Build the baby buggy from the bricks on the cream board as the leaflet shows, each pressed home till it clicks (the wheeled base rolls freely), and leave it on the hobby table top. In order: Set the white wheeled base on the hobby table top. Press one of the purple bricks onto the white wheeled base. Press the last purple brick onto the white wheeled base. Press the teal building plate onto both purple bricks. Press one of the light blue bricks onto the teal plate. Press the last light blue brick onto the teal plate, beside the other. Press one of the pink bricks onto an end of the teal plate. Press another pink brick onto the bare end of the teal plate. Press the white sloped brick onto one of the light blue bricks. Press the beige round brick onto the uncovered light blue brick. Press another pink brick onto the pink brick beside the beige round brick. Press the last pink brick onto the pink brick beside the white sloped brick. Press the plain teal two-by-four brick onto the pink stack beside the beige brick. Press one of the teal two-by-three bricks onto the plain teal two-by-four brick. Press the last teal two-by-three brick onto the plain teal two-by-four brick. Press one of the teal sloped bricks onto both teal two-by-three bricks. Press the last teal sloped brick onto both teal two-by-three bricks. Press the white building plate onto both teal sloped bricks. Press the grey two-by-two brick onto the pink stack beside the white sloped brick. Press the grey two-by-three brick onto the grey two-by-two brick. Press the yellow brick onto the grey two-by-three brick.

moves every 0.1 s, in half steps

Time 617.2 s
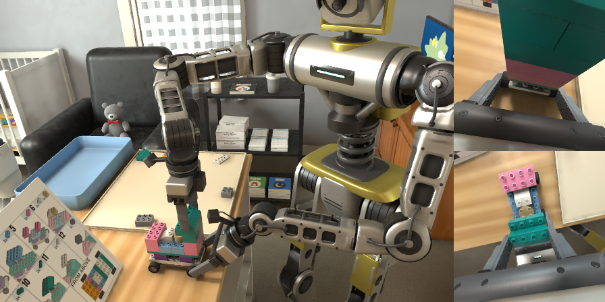C528 R470635421500600500520500598062e458569491 L471667421425564513518500598089e581630392

R500502500
R500500500
R500500500500500500514
hold
hold
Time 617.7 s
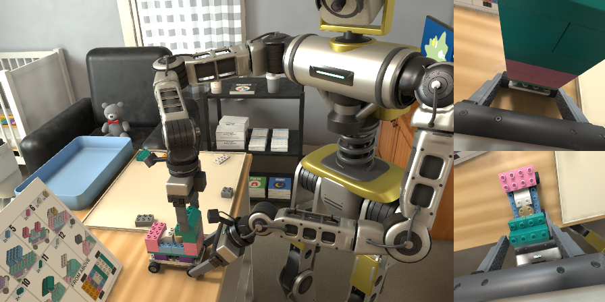C528 R470635421500600500520500598076e458569492 L471667421425564513518500598089e581630392

hold
R498496501
R499476503
R495456510
R483462540
R467482572
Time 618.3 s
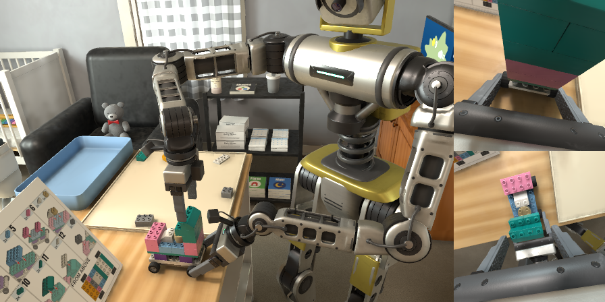C528 R468629425499600500519500598076e457566496 L471667421425564513518500598089e581630392

R459502592499502498500
R459516596
R459524598502502499500
R457524597
R457524597e523498587
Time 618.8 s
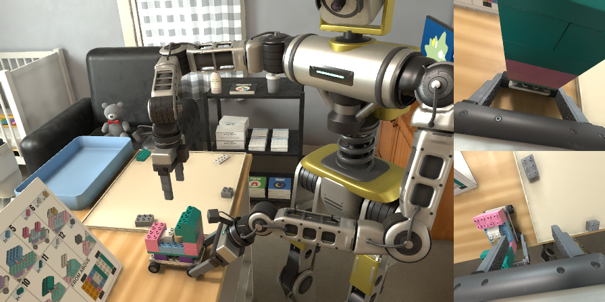C528 R457632450500600500521500598076e459567522 L471667421425565513518500598089e581630392

R459524598e528496583
R459524598500502500500e533494584
R457524597
R457522597
R457522597
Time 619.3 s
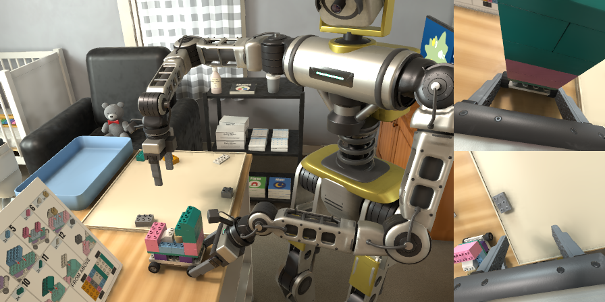C528 R446638476500600500522500598076e468566543 L471667421425564513518500598089e581631392

R457524597
R457524597502502499500
R459522596
R459522598501502502500
R459524598
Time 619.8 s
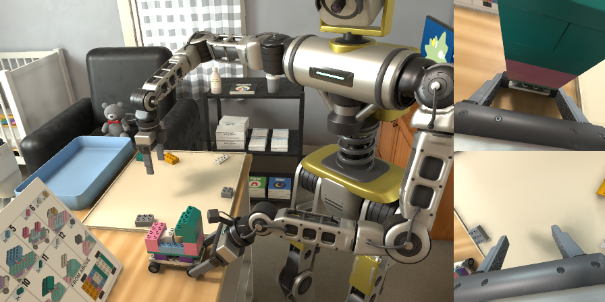C528 R435644502500600500523500597076e477565555 L471667421425565513518500598089e581630392

R457524597
R457524597
R457522597500502500500
R459522598
R459524596
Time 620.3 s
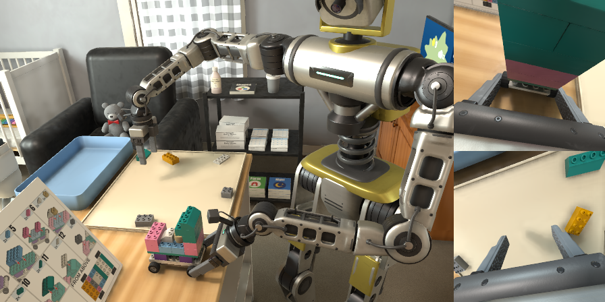C528 R423650528500600500524500597076e481565559 L471667421425565513518500598089e581630392

R459524596
R459524596
R459522596502502499500
R459522592e470516464
R465518579e466520459
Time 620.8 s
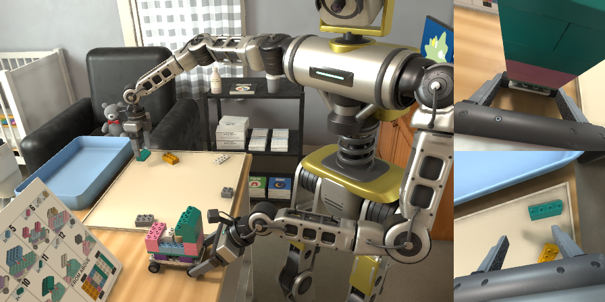C528 R413657554501600500525500597076e476568554 L471667421425565513518500598089e581630392

R470514564501500502500
R483510536501500502500
R492502514
hold
R500500500
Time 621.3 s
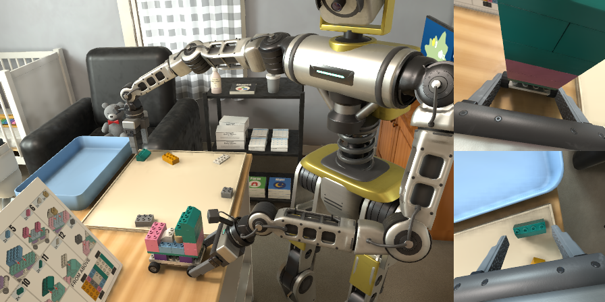C528 R409658562500600500525500597076e472572548 L471667421425564513518500598089e581630392

hold
hold
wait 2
R498502501
R499502503
hold
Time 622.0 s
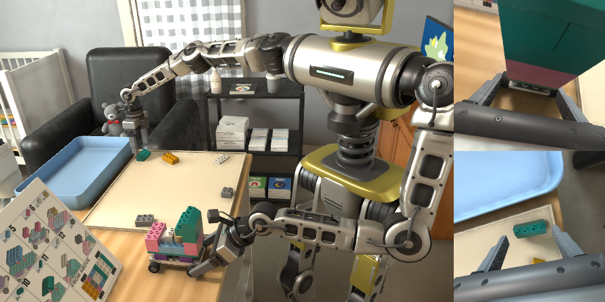C528 R409659563500600500525500597076e472572548 L471667421425565513518500598089e581630392

hold
hold
R500518500
R501536502
R500540500
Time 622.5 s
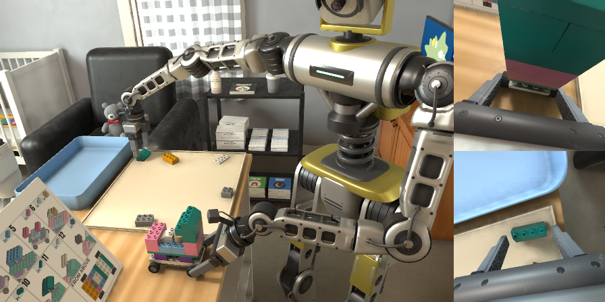C528 R409663563500600500525500597076e471575546 L471667421425565513518500598089e581630392

R500532500
R500520500
R498508501500500500460
R498502501500500500460
R500500500500500500460
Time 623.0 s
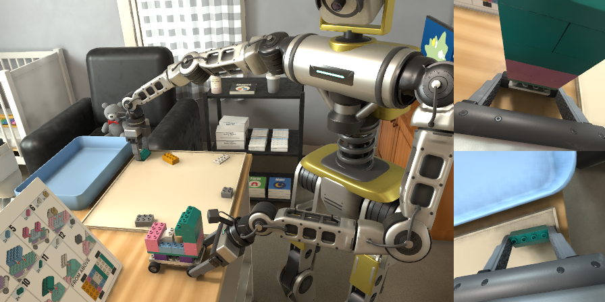C528 R409667563500600500525500597062e470580543 L471667421425564513518500598089e581630392

R500500500500500500490
R499498498500498500490
R505482483500486500490
R512462468500470500500
R524456442500452500500
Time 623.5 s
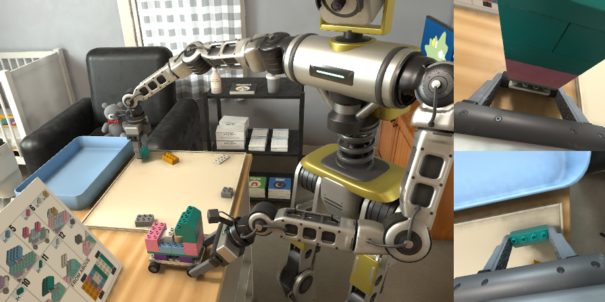C528 R411661558500600500510500599062e472573548 L471667421425564513518500598089e581630392

R532462418499438498500
R534468402499434498500
R539474398499434498500
R541476396500434500500
R541478396499434498500
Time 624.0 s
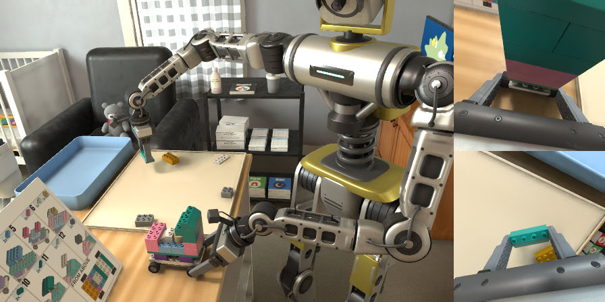C528 R421653532499600501451499587062e479565557 L471667421425564513518500598089e581630392

R539478396499434498500
R539478396499434498500
R539476396499434498500
R539476396499436498500
R539478396499436498500
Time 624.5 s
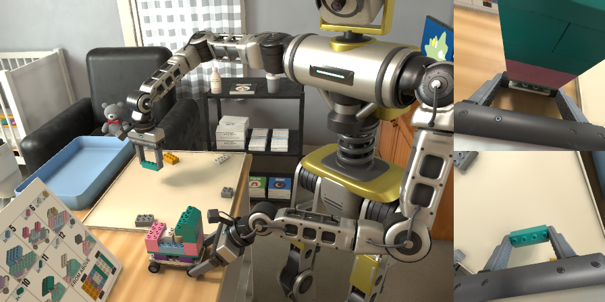C528 R431647505500600501410500544062e477565555 L471667421425564513518500598089e581630392

R539478396499434498500
R539476398500434500500e467500463
R539476398498436501500e465496456
R539476396497436499500
R539478398499436498500
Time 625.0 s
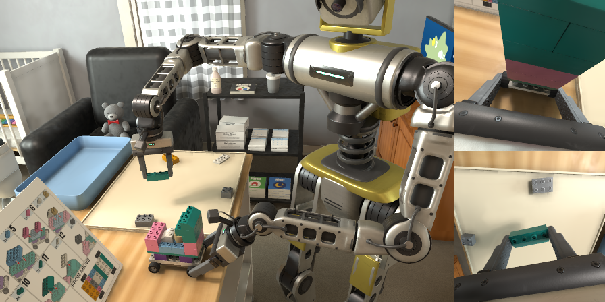C528 R442640478500600500401500485062e469566544 L471667421425564513518500598089e581630392

R539476398500436500500
R539476398500434500500
R539476396499434498500
R539476396499436498500e470494411
R537476397500436500500e475492409
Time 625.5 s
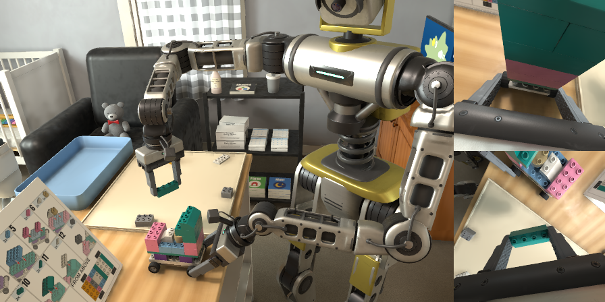C528 R453634450500600500428500431062e459566523 L471667421425565513518500598089e581630392

R537476399500436500500e481492409
R538478401498436501500e488494404
R537478403498438501500e495492404
R533480415500446500500e500494419
R525484433499458498500e503492433
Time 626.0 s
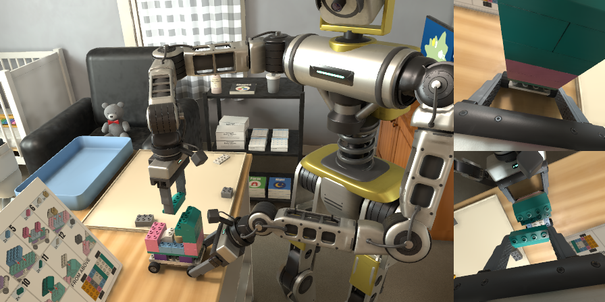C528 R463628426500600500474500403062e457564499 L471667421425564513518500598089e581630392

R514492463499476498500e503494463
Re502498487
hold
hold
R500520500
